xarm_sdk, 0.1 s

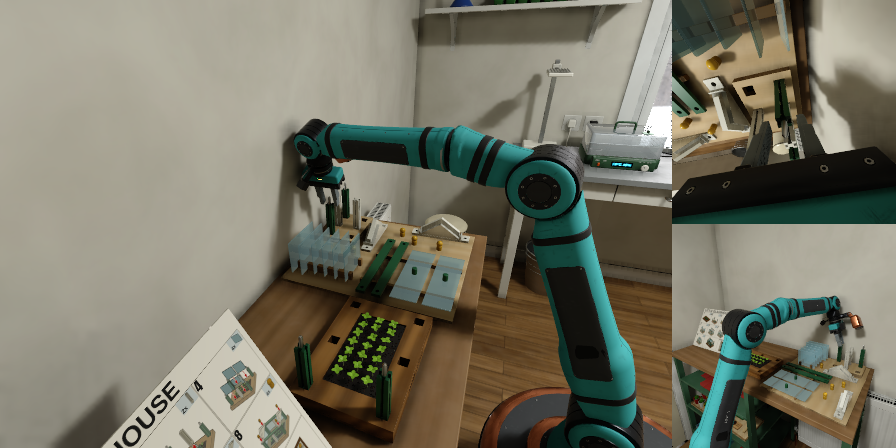R 809 -278 141, -2 -34 -94, 100 -7 0, 35. Camera 423 697 620, 31 -83 -47, -94 -33 -4
arm.set_servo_cartesian([808.6, -278.2, 141.4, -180.0, 19.9, 86.0])
arm.set_gripper_position(273)

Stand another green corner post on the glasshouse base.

arm.set_servo_cartesian([808.4, -277.9, 121.9, -180.1, 19.9, 86.0])
